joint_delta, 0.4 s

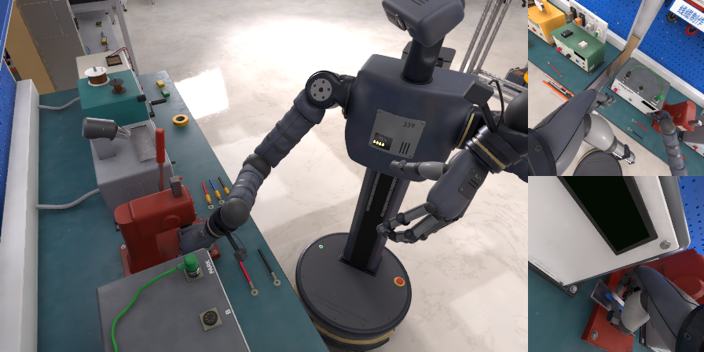R joints 28 29 -20 97 -7 -100 39, 559 -381 58, -15 -29 -94, 81 -58 5, 6, tips 17 32 106, 18 62 107, 6 43 74, -10 40 66, -21 39 60. L joints 100 37 -56 99 -86 91 -79, 504 58 478, -16 -74 -66, -89 -18 41, 96, tips 15 12 123, 21 -106 124, 4 -106 125, -13 -107 122, -28 -104 102. Torso joints 697. Camera 952 72 893, -63 -37 -68, -50 87 0

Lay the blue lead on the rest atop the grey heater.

R490499498492498519505501t500500500i500500500m500500500r500500500l500501500 L500499500499500500500500
